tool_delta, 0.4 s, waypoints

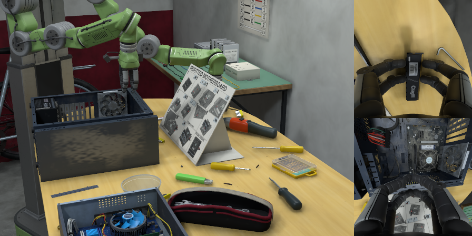R -187 516 1781, -6 99 16, -28 -17 94, 0, tips 19 -9 145, 18 4 146, -18 6 146, -18 -7 146. L 167 760 2191, 0 100 0, 100 0 6, 29, tips 18 24 130, 18 -21 129, -18 -21 129, -18 23 130. Base. Camera 759, -1 34 94, 100 2 0

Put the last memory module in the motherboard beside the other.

R500513423t500503499i500497499m500496499r500504499 L499501423500500500498t500500500i500502499m500502499r500496498 B500500500
